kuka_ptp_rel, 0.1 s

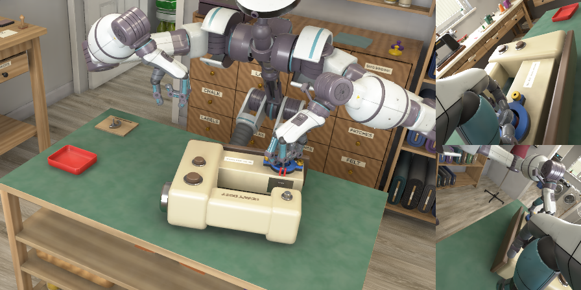R joints 121 38 -56 95 116 -95 -42, 690 -91 212, 0 0 -100, -27 96 0, 26, tips 21 26 153, 22 90 154, 9 54 93. L joints 110 69 -55 119 82 -73 19, 689 283 117, 2 -1 -100, -87 49 -2, 12, tips 24 -35 133, 29 -80 136, 9 -55 79. Torso joints 278. Base. Camera 1873 537 874, -80 -31 -52, -41 91 8

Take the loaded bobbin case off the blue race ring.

R: GRIP(26.4)
L: PTP_REL {A1 0.13, A2 -0.01, A3 0.10, A4 -0.07, A5 0.15, A6 -0.17, A7 -0.06}
L: GRIP(0.0)
